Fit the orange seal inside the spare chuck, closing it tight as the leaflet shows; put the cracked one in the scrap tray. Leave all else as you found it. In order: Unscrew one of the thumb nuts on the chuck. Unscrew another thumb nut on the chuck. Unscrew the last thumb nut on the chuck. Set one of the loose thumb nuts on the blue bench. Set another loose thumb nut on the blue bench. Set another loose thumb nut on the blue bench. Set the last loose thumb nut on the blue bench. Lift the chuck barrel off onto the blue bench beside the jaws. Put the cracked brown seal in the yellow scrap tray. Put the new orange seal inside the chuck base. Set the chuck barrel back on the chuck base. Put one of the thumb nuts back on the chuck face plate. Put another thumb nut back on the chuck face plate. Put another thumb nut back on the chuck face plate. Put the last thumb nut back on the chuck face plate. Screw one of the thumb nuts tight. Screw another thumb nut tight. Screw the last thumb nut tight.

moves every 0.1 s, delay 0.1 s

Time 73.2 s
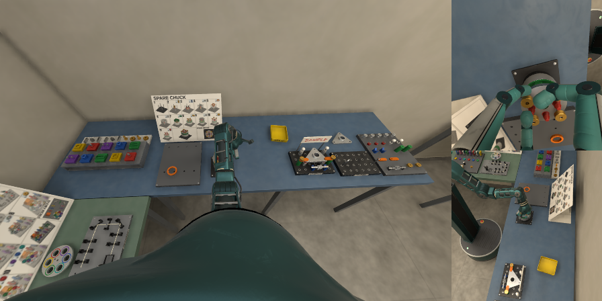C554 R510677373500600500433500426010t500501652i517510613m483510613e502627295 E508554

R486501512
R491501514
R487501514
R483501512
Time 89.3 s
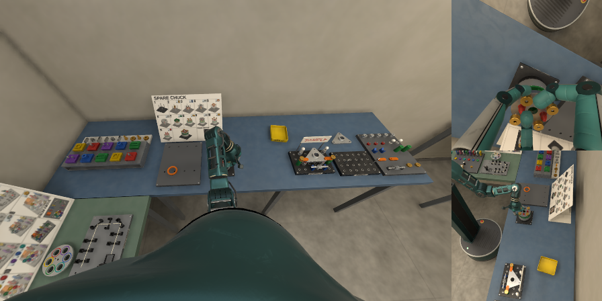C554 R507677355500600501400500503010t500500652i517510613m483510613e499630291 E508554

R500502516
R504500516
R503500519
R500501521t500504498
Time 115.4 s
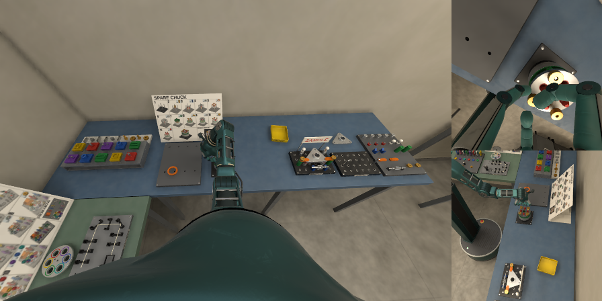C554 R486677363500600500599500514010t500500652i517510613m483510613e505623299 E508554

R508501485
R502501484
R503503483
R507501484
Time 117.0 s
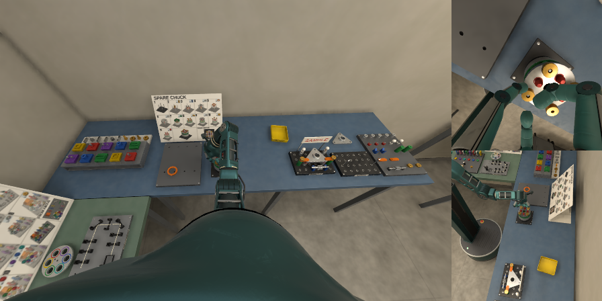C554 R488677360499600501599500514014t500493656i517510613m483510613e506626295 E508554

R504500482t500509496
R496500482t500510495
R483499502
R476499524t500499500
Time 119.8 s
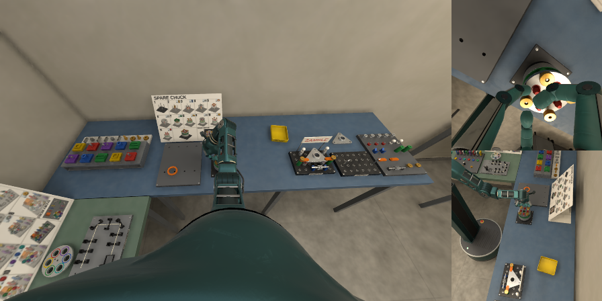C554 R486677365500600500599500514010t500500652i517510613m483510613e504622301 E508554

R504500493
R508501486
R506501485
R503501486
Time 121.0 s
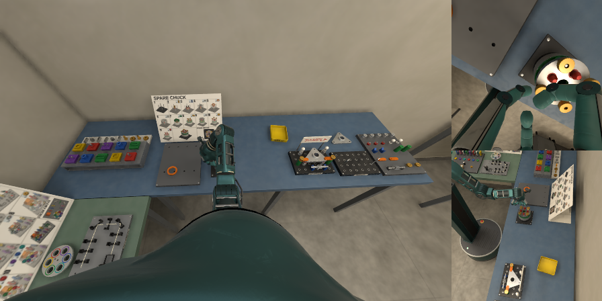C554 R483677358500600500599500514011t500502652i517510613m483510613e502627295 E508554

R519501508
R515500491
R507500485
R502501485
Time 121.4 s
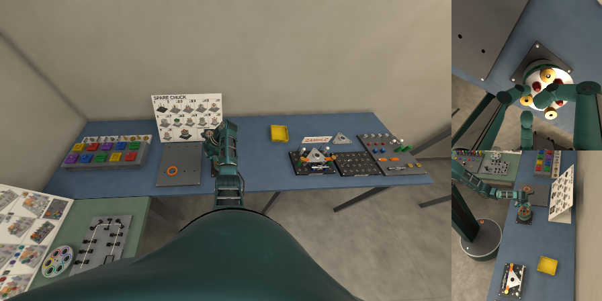C554 R488677362500600501599500514010t500499653i517510613m483510613e505624298 E508554

R503502484t500506497
R506501485
R504501482t500508496
R496499482t500509496
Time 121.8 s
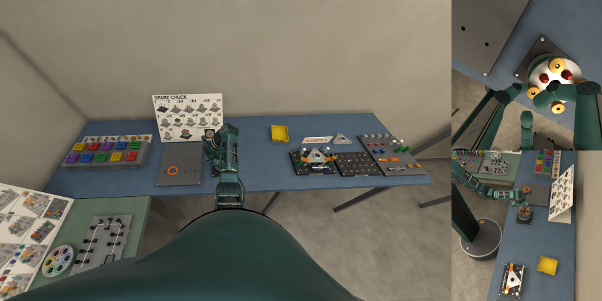C554 R489678357500600500599500515013t500494655i517510613m483510613e507628294 E508554

R483498501t500507497
R477499524t500499500
R491500532
R511501525t500497501
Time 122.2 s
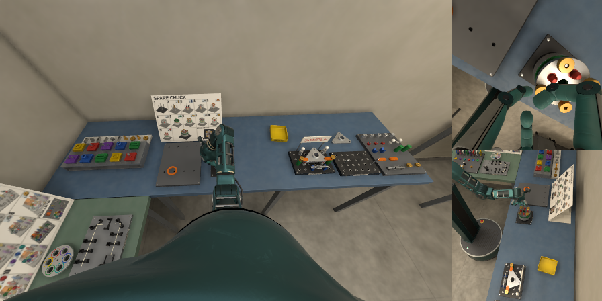C554 R483677358500600500599500514012t500503651i517510613m483510613e502627295 E508554

R519501507t500499501
R516500491
R508500485
R502501485
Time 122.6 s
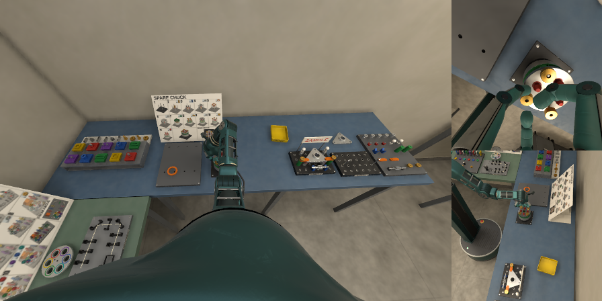C554 R488677362500600500599500514010t500499653i517510613m483510613e505624298 E508554

R503503484t500506497
R506502485
R504500482t500508496
R496499482t500509495
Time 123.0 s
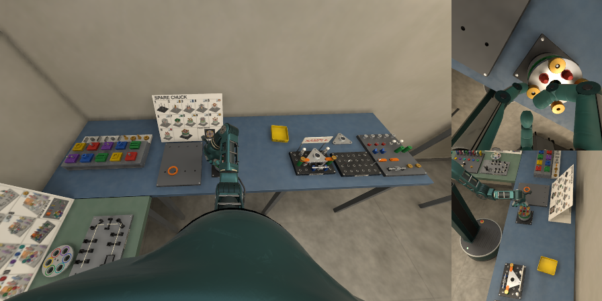C554 R489678357500600500599500514013t500494655i517510613m483510613e507628294 E508554

R483498502t500507496
R476499524t500499500
R491499531
R512501524t500497502
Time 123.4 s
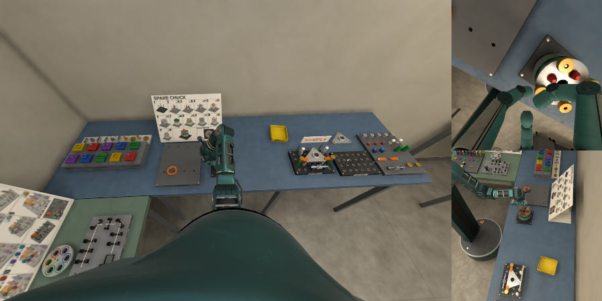C554 R483677358500600500599500514012t500503651i517510613m483510613e502627295 E508554

R519501508
R516501491
R508500485
R502500485
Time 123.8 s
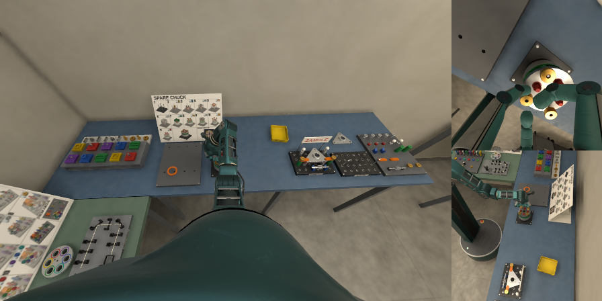C554 R488678362500600501599500514010t500499653i517510613m483510613e505624298 E508554

R503502484t500506497
R506502485
R504501482t500508496
R496499482t500509495
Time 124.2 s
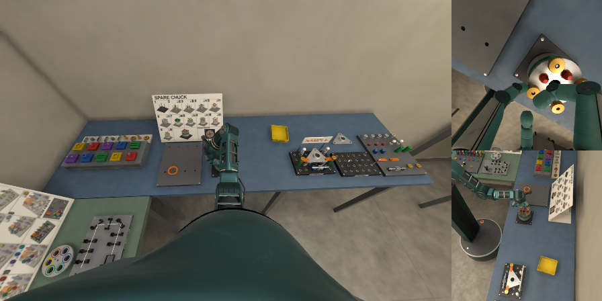C554 R489678357500600500599500514014t500494655i517510613m483510613e507628294 E508554

R483498501t500507496
R477499524t500500501
R491499532t500498502
R510501526t500497502
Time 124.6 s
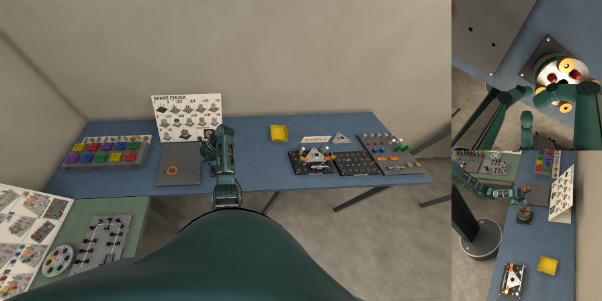C554 R483677358500600500599500514012t500503651i517510613m483510613e502627295 E508554

R515500514
Rt500499500
hold
R499500499
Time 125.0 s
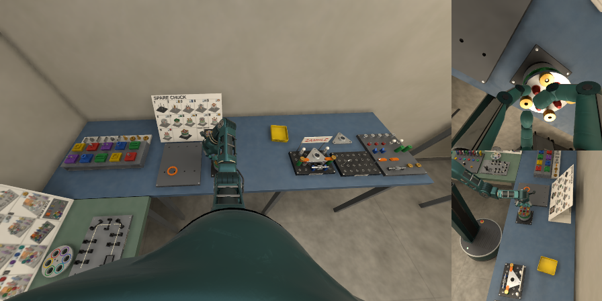C554 R486677364500600500599500514010t500500653i517510613m483510613e504622301 E508554

hold
R500501500
R505501494
R509501487500501500500
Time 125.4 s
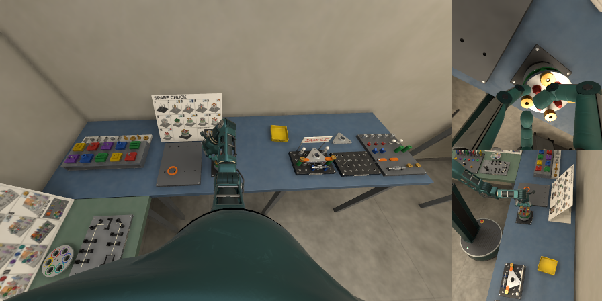C554 R487677364500600500599500514010t500500653i517510613m483510613e505622301 E508554

R506501485
R502501485
R504502485t500505498
R506501486t500507497
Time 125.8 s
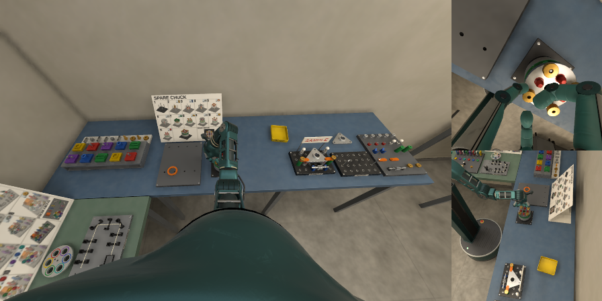C554 R488677360500600501599500514013t500495655i517510613m483510613e506626295 E508554

R503500482t500508496
R496500482t500509495
R483499502
R477499524t500499500
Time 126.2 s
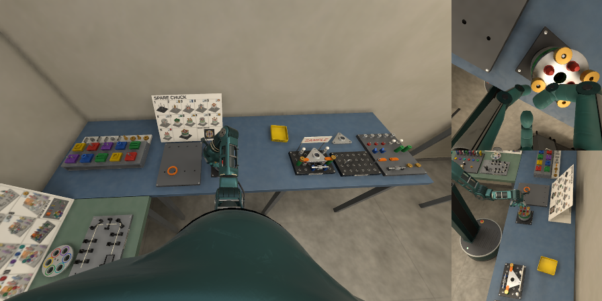C554 R488677353500600501599500513011t500501652i517510613m483510613e505630290 E508554

R491499532
R511501525t500498502
R519501507t500499501
R516500491
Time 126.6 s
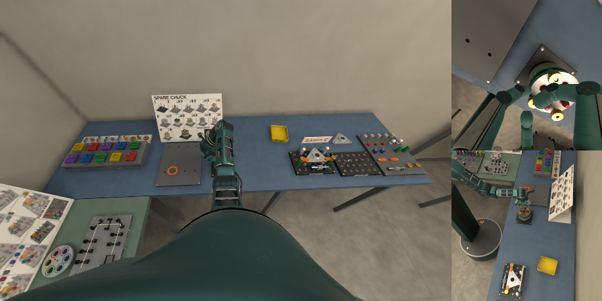C554 R485677363500600500599500514010t500500652i517510613m483510613e505623299 E508554

R508500485
R502501485
R503502484t500506497
R506501486
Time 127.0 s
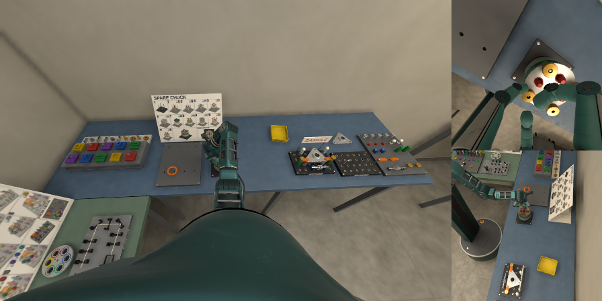C554 R488677360500600501599500514014t500494655i517510613m483510613e506626296 E508554

R503500482t500508496
R496499482t500509495
R484499501t500507496
R477499524t500500501
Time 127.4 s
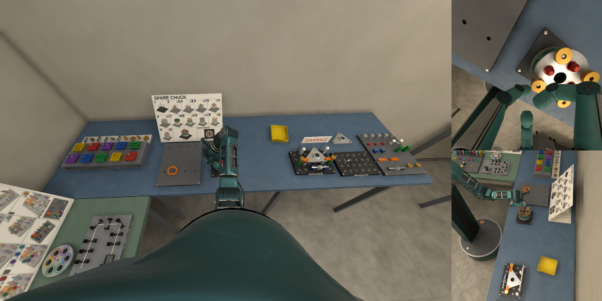C554 R487677353500600501599500513011t500501652i517510613m483510613e505630290 E508554

R491499532t500497502
R511501525
R519502507
R516501491
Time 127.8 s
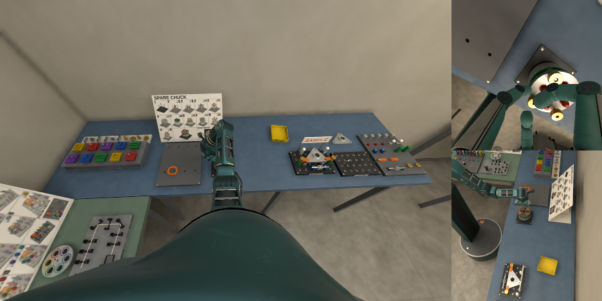C554 R485677363500600500599500514010t500500652i517510613m483510613e505623299 E508554

R508500485
R502500485
R503502484t500506497
R506501485
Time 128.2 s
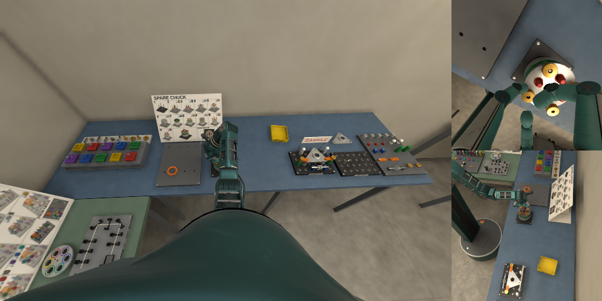C554 R488677360500600501599500514014t500494655i517510613m483510613e506626296 E508554

R503500482t500508496
R496499482t500509495
R483499502t500507496
R477499524t500500501
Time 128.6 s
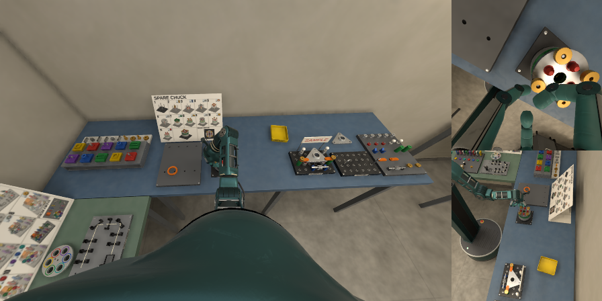C554 R488677353500600501599500513010t500501652i517510613m483510613e505630290 E508554

R491499531t500498502
R511501524t500497502
R519501507
R516500491t500499500
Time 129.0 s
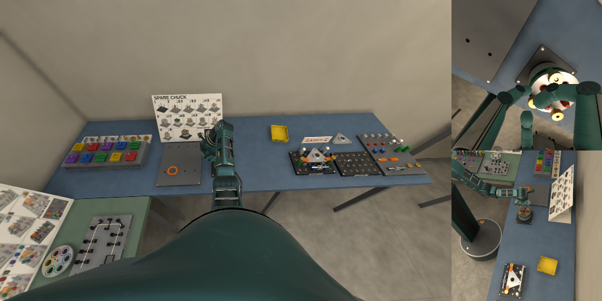C554 R485677363500600500599500514010t500501653i517510613m483510613e505623299 E508554

R508500485
R502501485
R503502485t500506497
R506501486
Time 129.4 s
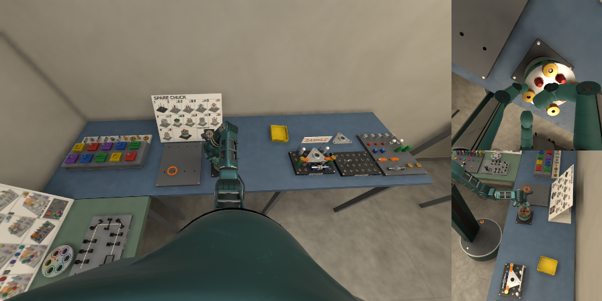C554 R488677360500600501599500514014t500494655i517510613m483510613e506626296 E508554

R503500482t500508496
R496500482t500509496
R484499502t500507496
R477498524t500501500
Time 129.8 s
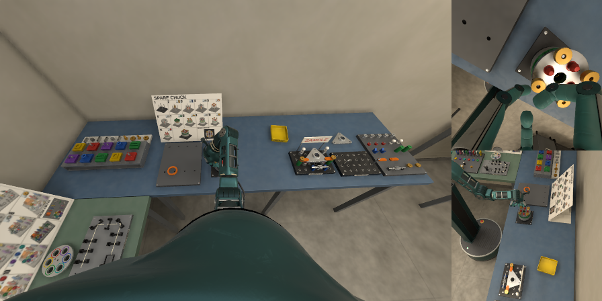C554 R487677353500600501599500513010t500501652i517510613m483510613e505630290 E508554

R491499531t500498501
R510501526t500497502
R514500514
R508499504
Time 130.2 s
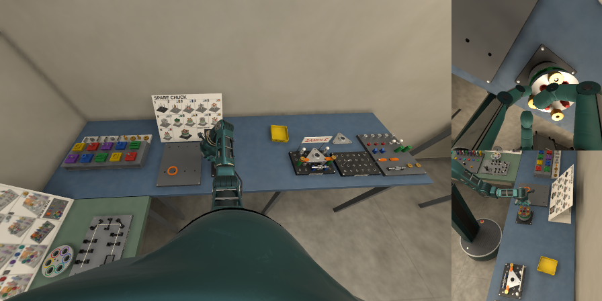C554 R485677363500600500599500514011t500501652i517510613m483510613e505623300 E508554

hold
hold
hold
hold
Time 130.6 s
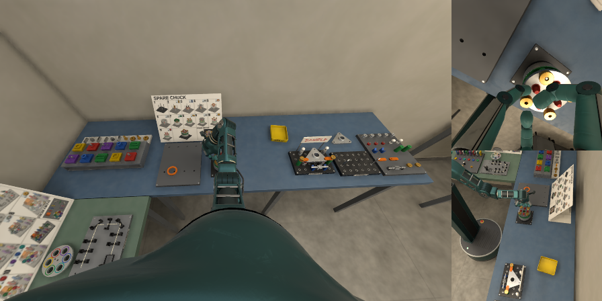C554 R486677365500600500599500513010t500500653i517510613m483510613e504622301 E508554

R505501493
R510501486
R507501485
R503501485
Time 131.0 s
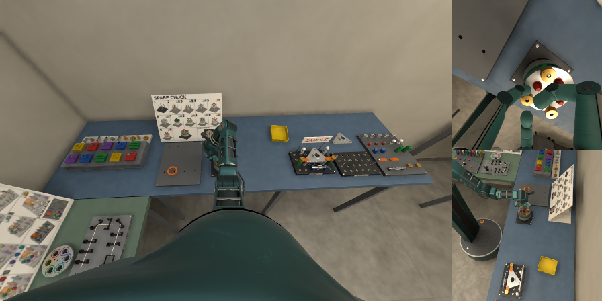C554 R488677362500600501599500514010t500499653i517510613m483510613e505624298 E508554

R504502485
R507501486t500507496
R503500482t500508496
R496500482499500500500t500509495
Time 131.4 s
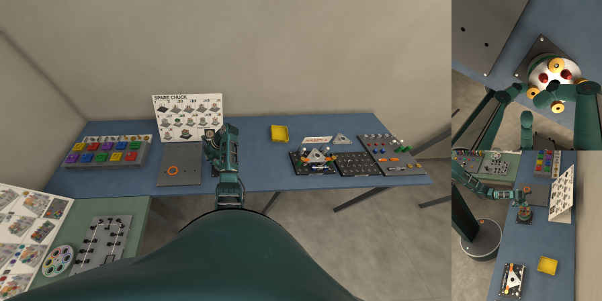C554 R489677357500600501599500514014t500494656i517510613m483510613e507628294 E508554

R484499502t500506496
R477499524t500499500
R491499532
R511501525
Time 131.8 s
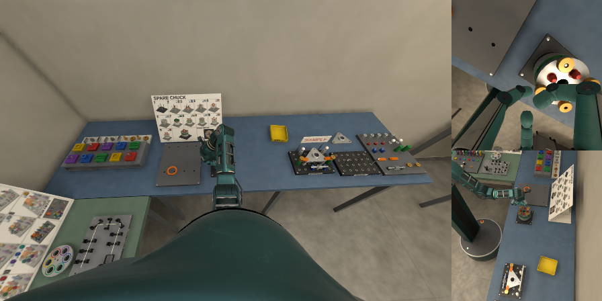C554 R483677358500600500599500514011t500503651i517510613m483510613e502627295 E508554

R519501507t500499501
R516500491
R508500485
R502501485
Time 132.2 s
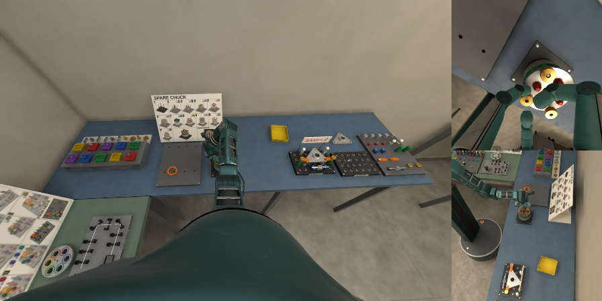C554 R488677362500600500599500514011t500499653i517510613m483510613e505624298 E508554

R503503484
R506501485t500507497
R503500482t500508496
R496499482t500509496
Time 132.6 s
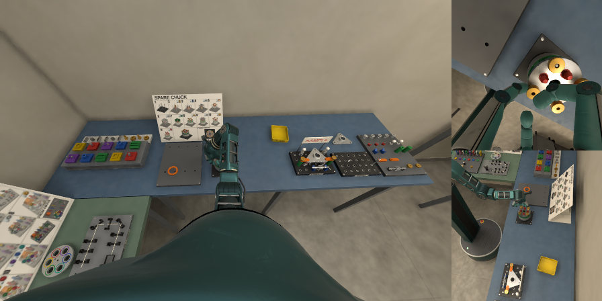C554 R489677357500600500599500514014t500494655i517510613m483510613e507628294 E508554

R484499502t500507497
R477499524t500501500
R491499531t500498501
R511501525t500497501
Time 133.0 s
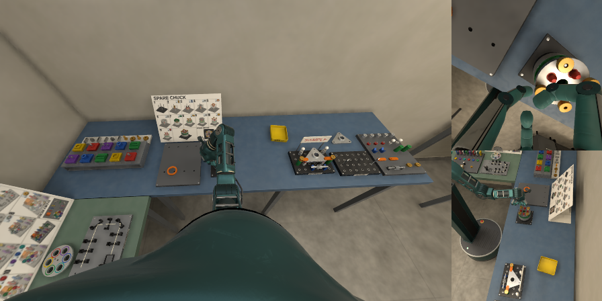C554 R483677358500600500599500514012t500503651i517510613m483510613e502627296 E508554

R519501507
R515500491
R507500485
R502501485
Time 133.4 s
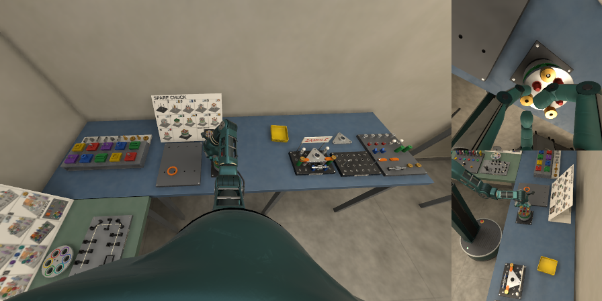C554 R488677362500600500599500514010t500499653i517510613m483510613e505624298 E508554

R503503484
R506502485t500506497
R504500482t500507497
R497499482t500508496
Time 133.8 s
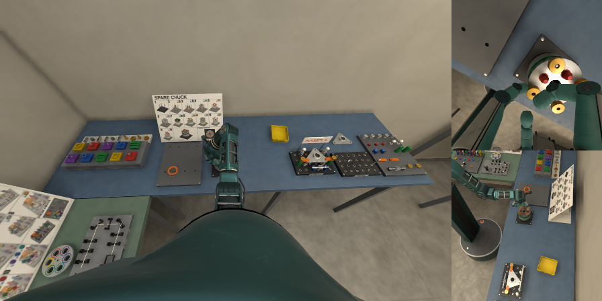C554 R489677357500600500599500514013t500495655i517510613m483510613e507628294 E508554

R483499501t500507497
R476499523t500501500
R491499531t500498501
R511501525
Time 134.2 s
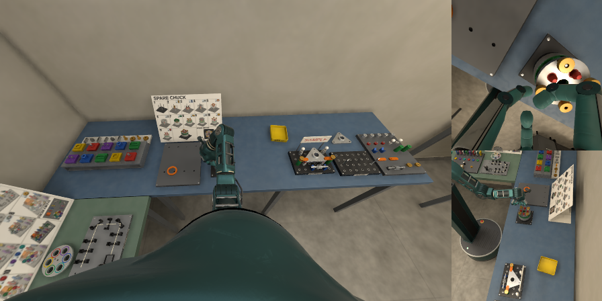C554 R483677358500600500599500514012t500503651i517510613m483510613e502627295 E508554

R519501508
R516500491
R508500485
R502501485
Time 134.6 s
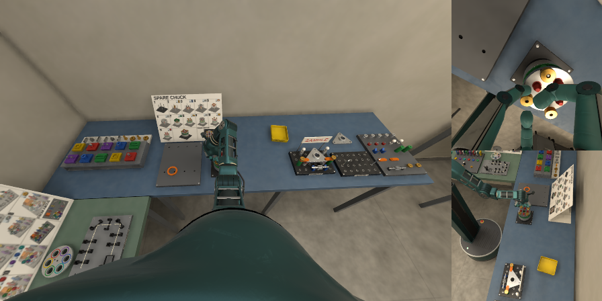C554 R488677362500600500599500514010t500499653i517510613m483510613e505624298 E508554

R503502484
R506502485t500507497
R504501482t500508496
R496499482t500509496
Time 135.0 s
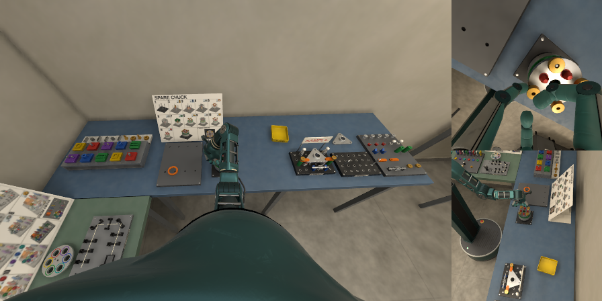C554 R489677357500600500599500514013t500495655i517510613m483510613e507628294 E508554

R484498501t500506496
R477499524t500499500
R491500531
R510501526t500497502
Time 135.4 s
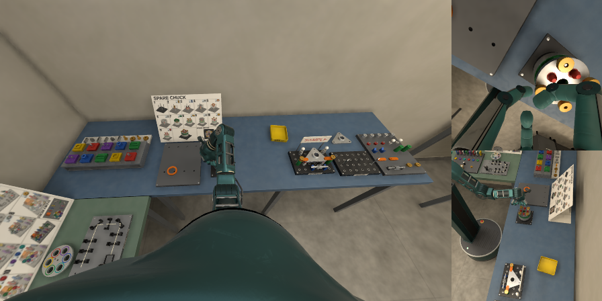C554 R483677358500600500599500514012t500503651i517510613m483510613e502627295 E508554

R515500514
hold
R502499499
hold
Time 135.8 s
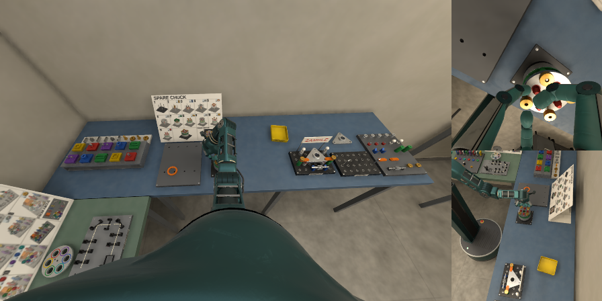C554 R486677364500600499599500514010t500500653i517510613m483510613e504621301 E508554

hold
R503501494
R508502487
R507501485
